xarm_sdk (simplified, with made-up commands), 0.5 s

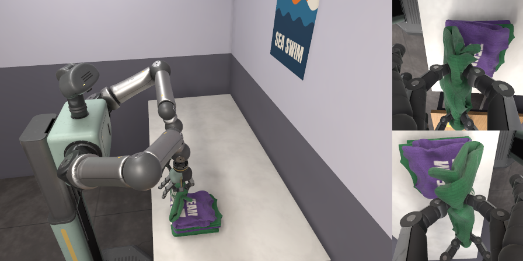R 427 -147 1071, 0 17 -98, -100 1 1, 7, tips 0 -14 144, 23 78 145, 0 11 145, -23 89 140. L 419 -16 1069, -1 -6 -100, 100 -2 -1, 7, tips 0 14 144, 23 -78 145, 0 -11 145, -23 -78 145. Base. Camera 365 -1031 1939, 12 83 -54, 99 -15 -1
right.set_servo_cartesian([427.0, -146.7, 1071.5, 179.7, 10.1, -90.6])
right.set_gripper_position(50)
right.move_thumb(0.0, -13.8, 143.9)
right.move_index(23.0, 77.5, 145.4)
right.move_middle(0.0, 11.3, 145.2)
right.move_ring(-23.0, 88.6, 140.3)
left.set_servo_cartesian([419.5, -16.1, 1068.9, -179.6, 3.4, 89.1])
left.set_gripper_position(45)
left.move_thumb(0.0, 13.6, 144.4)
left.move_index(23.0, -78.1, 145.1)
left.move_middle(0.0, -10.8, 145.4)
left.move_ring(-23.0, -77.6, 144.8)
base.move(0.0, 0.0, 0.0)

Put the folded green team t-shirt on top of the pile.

right.set_servo_cartesian([443.2, -147.5, 1045.2, 179.8, 10.1, -90.6])
right.set_gripper_position(0)
right.move_thumb(0.0, -6.9, 140.9)
right.move_index(23.0, 78.0, 145.5)
right.move_middle(0.0, -0.5, 140.3)
right.move_ring(-23.0, 88.8, 139.9)
left.set_servo_cartesian([433.2, -16.0, 1043.2, -179.8, 3.4, 89.1])
left.set_gripper_position(0)
left.move_thumb(0.0, 5.2, 141.2)
left.move_index(23.0, -77.7, 145.2)
left.move_middle(0.0, 0.4, 140.9)
left.move_ring(-23.0, -78.4, 144.4)
base.move(-0.2, -0.2, 0.0)
